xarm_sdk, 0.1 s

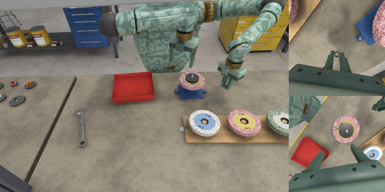R 397 -43 202, -1 -1 -100, 73 69 -1, 85. L 478 170 69, 0 1 -100, -94 -34 0, 18. Base. Camera 1037 -335 678, -70 12 -71, 22 97 -6
right.set_servo_cartesian([396.9, -43.1, 201.7, -179.3, -0.2, 133.4])
right.set_gripper_position(657)
left.set_servo_cartesian([477.7, 170.0, 69.2, -179.8, 0.5, -70.4])
left.set_gripper_position(140)
base.move(0.0, 0.0, 0.0)

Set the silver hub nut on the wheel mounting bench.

right.set_servo_cartesian([401.4, 4.8, 187.2, -179.7, -0.2, 123.9])
left.set_servo_cartesian([480.6, 176.9, 29.4, -179.6, 0.2, -70.4])
left.set_gripper_position(0)
base.move(-0.1, 0.1, 0.0)
